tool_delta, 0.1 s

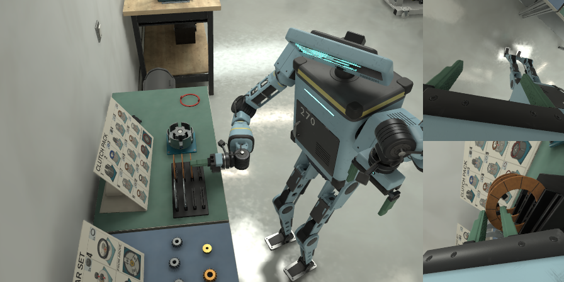R -91 1121 963, -99 0 -11, -5 87 49, 25. L 405 772 553, 0 100 0, -43 0 90, 110. Base. Camera 1217, -1 71 70, 100 1 0

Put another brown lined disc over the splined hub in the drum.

R504493500500500500488 L500500500 B500500500
